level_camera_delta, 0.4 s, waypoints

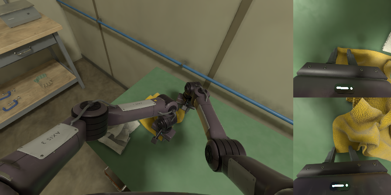R 218 743 480, -6 100 3, -92 -7 38, 41. L 76 743 309, -5 100 4, -76 -7 64, 30. Base. Head 0 52. Camera 1559, 0 79 61, 100 0 0

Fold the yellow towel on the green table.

R500503499500500500487 L499503501500500500495
